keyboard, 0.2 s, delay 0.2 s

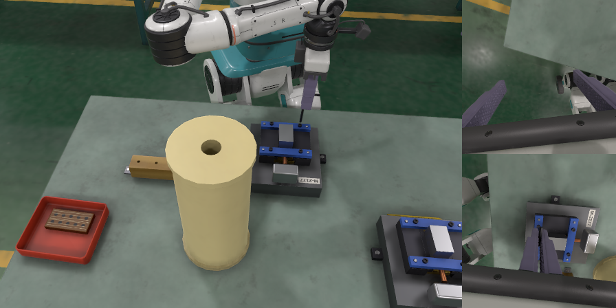R 182 631 699, 0 100 0, -15 0 -99, 4. L 606 496 810, 0 100 0, -94 0 -34, 128. Base. Camera 790, 0 76 65, 100 0 0

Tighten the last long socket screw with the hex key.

R> a17 r2 w3 q18 x4
